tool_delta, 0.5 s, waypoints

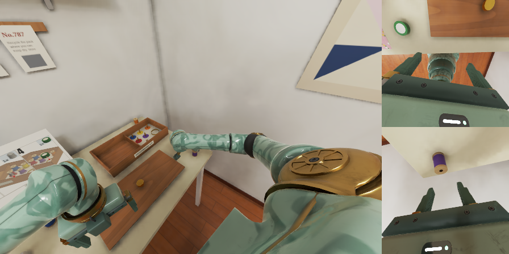R 26 521 497, 34 72 61, -86 -3 51, 56. L -213 420 106, 0 100 0, 76 0 65, 110. Base. Head -40 39. Camera 611, 0 63 78, 100 0 0

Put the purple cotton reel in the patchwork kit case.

R498500497513562526500 L500500500 B500500500
